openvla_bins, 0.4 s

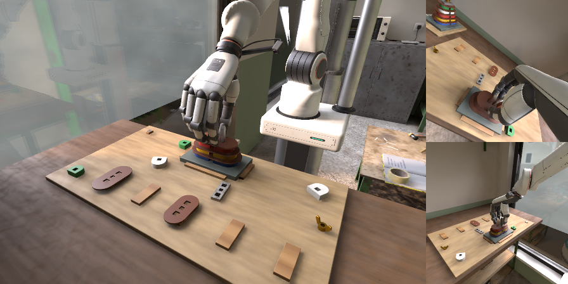R 11 -21 637, -2 89 45, -52 38 -76, 35, tips 20 37 177, 30 91 179, 5 96 178, -18 88 172, -39 92 155. Base. Camera 380, 1 -88 -47

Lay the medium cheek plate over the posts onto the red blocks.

128 128 128 128 128 128 94 127 111 130 129 144 129 128 137 129 128 141 128 128 140 129 128 128 128
